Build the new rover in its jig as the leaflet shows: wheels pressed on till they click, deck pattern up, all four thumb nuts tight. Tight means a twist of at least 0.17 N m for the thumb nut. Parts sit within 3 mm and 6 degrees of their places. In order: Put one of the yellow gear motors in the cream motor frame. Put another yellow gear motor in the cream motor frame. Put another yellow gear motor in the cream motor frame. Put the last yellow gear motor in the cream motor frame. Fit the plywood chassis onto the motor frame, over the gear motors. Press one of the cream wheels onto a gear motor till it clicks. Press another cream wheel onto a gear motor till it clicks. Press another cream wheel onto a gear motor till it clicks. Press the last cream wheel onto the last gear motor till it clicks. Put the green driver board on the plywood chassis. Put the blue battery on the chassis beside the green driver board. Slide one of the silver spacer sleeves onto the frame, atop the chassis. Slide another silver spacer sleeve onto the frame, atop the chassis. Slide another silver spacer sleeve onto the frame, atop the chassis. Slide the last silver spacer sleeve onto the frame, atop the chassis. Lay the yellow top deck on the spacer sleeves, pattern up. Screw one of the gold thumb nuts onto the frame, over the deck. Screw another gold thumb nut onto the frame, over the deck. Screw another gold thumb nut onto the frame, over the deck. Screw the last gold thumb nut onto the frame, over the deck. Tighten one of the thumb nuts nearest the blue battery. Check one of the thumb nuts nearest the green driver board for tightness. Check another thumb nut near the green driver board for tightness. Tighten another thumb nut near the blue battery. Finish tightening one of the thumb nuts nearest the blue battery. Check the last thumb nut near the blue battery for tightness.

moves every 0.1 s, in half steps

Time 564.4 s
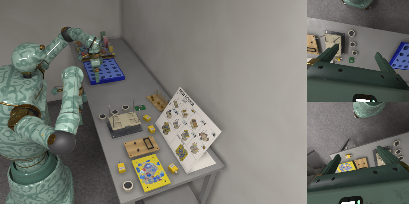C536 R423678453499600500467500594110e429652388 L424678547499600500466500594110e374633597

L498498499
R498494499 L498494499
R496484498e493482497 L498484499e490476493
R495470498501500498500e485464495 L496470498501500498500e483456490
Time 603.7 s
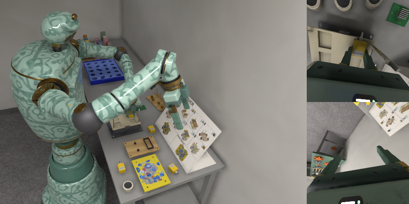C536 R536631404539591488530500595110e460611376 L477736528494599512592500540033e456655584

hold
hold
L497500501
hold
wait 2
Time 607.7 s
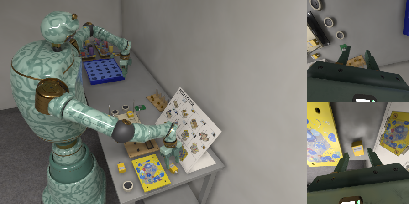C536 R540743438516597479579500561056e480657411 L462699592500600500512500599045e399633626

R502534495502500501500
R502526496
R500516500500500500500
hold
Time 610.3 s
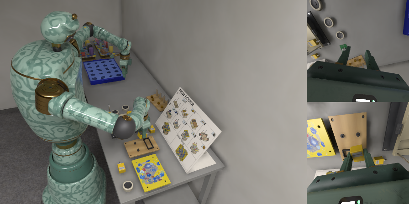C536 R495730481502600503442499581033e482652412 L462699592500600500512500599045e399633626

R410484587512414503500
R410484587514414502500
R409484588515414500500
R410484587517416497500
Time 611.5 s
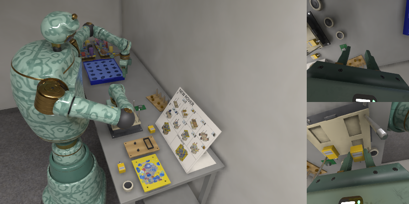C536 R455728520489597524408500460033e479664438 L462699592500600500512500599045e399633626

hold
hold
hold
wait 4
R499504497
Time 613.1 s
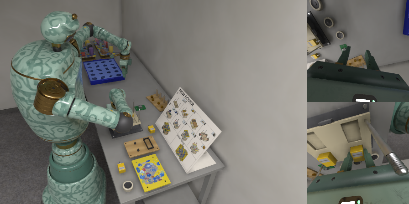C536 R454735519487596524409498459033e477669437 L462699592500600500512500599045e399633626

hold
R498500499
hold
R498502499
R500502500500500500512
hold
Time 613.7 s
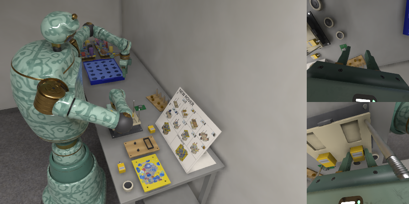C536 R454735519487596524409498459045e477669437 L462699592500600500512500599045e399633626

hold
hold
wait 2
R498486499
R498470499
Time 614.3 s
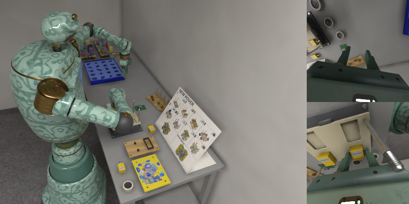C536 R454734519487596524409498459045e477668437 L462699592500600500512500599045e399633626

R500442500
R500418500
R500394500
R499382497
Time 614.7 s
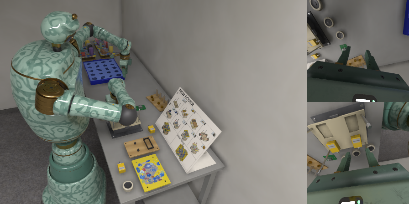C536 R454715519487596525409499459045e482658437 L462699592500600500512500599045e399633626

R500392487
R503414473
R511452448498502499500
R517488424496502498500e503492427
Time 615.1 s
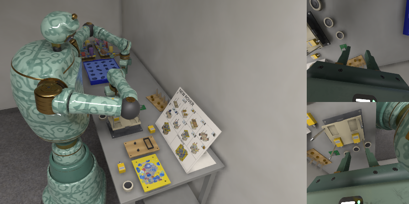C536 R456700511489596524408499460045e485644432 L462699592500600500512500599045e399633626

R522522403494502499500
R526542389494502499511
R526550384495502498500
R525552382495502498500
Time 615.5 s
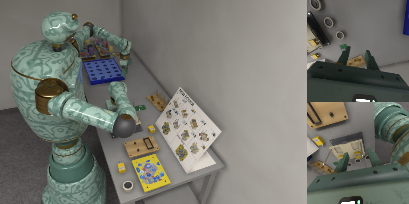C536 R460707491490597522408499461056e482648409 L462699592500600500512500599045e399633626

R524552384495502498500
R526552384495502498500
R526550384493502497500
R525550382493502497500
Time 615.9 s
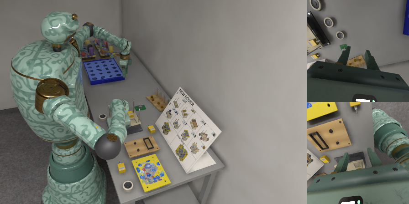C536 R466719463492598518407499463056e470652386 L462699592500600500512500599045e399633626

R524550384495502498500
R525550386495502498500
R523552396495502498500
R520554408495500498500
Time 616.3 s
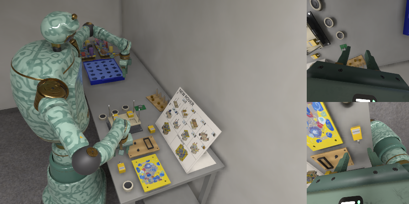C536 R472730440494599515407500464056e455652369 L462699592500600500512500599045e399633626

R514552430495500498500
R509544456
R504530477
R501516494
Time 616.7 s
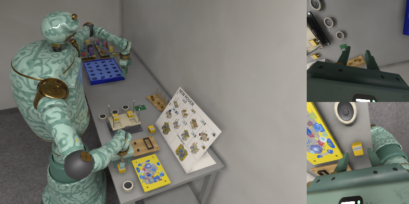C536 R473739432495599513407500464056e450653366 L462699592500600500512500599045e399633626

R499506502
hold
hold
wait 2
R500504500
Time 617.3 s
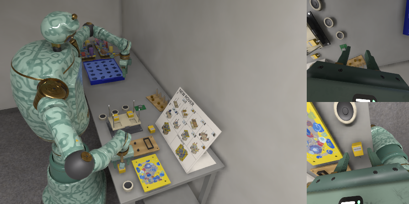C536 R473739432495599513407500464056e450654366 L462699592500600500512500599045e399633626

R499512502500502500500
R498522504
R498530504500502500500
R498534504
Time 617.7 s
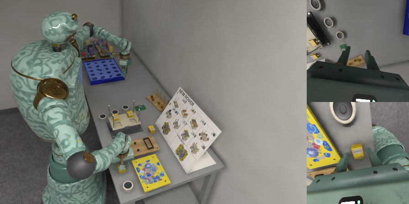C536 R473745433495599513406500465056e451656367 L462699592500600500512500599045e399633626

R498532504
R499524502
R500514500
hold
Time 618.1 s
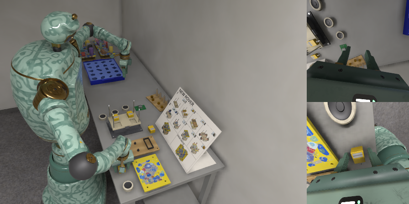C536 R473749433495599513406500465056e452659369 L462699592500600500512500599045e399633626

hold
hold
R500500500500502500464
hold
hold
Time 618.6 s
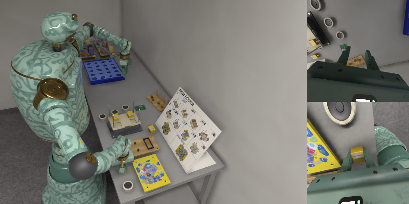C536 R473749433495599513406500466033e452659369 L462699592500600500512500599045e399633626

hold
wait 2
R498486499
R498470499
R499444502501496498500
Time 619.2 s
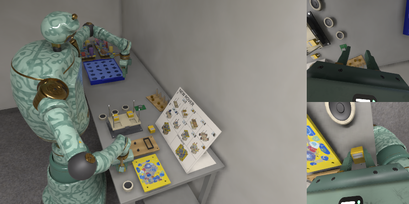C536 R473746433495599513406500466033e451658368 L462699592500600500512500599045e399633626

R499424508499490497500
R495420520497476497500
R493426534497458497500
R489440552496438494500
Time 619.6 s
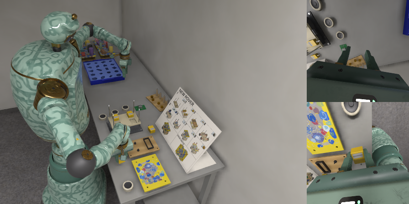C536 R472730437496599512413502450033e453652367 L462699592500600500512500599045e399633626

R488454565495422491500
R487464571495414491500
R485466572495412491500e563496564
R486466570495412491500e563492570
